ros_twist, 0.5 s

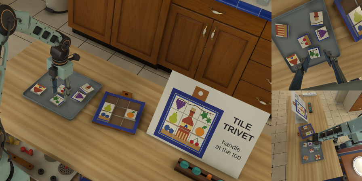R 535 154 64, 0 -1 -100, -3 -100 1, 57. Base. Camera -316 -600 1223, 65 30 -70, 54 -83 14

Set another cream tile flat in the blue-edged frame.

twist: {linear: {x: -0.003, y: 0.016, z: -0.017}, angular: {x: 0.00, y: 0.00, z: -0.01}}
gripper: {position: 0.057}
cmd_vel: {linear: {x: 0.000, y: 0.000}, angular: {z: 0.000}}
